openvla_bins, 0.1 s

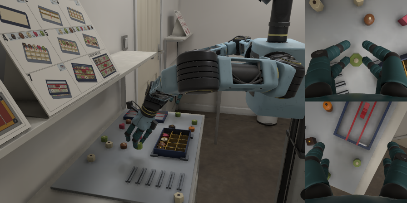R 97 -24 1391, -42 88 21, -20 -31 93, 112, tips 19 -66 131, 19 66 131, -19 66 131, -19 -66 131. L -65 144 1002, -36 78 51, 55 -26 79, 21, tips 19 19 131, 19 -18 131, -19 -20 131, -19 20 132. Base. Camera 1364, 1 -95 -32

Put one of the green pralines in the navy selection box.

128 128 128 128 128 128 255 128 128 128 128 128 128 128 128 128 128 128 128 137 123 143 128 130 129 49 128 128 128 128 128 128 128 128 128 128 128 128 128 128 128
